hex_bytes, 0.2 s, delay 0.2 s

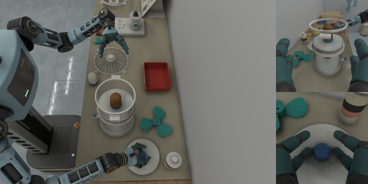R 103 1045 220, 77 56 30, 37 0 -93, 41, tips 19 -29 131, 19 29 131, -19 29 131, -19 -29 131. L -69 769 656, 21 15 -97, -98 5 -21, 112, tips 19 66 131, 19 -66 131, -19 -66 131, -19 66 131. Base. Camera 1100, 6 87 49, 100 -7 0

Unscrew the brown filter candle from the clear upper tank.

8337F871D800800800A078008008008008008008008008008008008008398188CB7F87727FF2BB80076680080089A80080089A800800766800800800800
